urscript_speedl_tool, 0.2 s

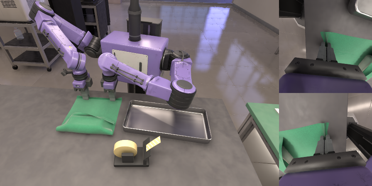R -272 552 616, 0 100 0, 10 0 100, 6. L -131 552 608, 0 100 0, -9 0 -100, 7. Base. Camera 566, 1 65 76, 100 -1 0

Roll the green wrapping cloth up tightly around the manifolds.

speedl(in_tool([0.003, -0.019, 0.000, 0.00, 0.00, 0.00]), a=5) # right
rq_move(251) # right
speedl(in_tool([0.003, 0.021, 0.000, 0.00, 0.00, 0.00]), a=5) # left
rq_move(251) # left
set_base([0.000, 0.000, 0.00])
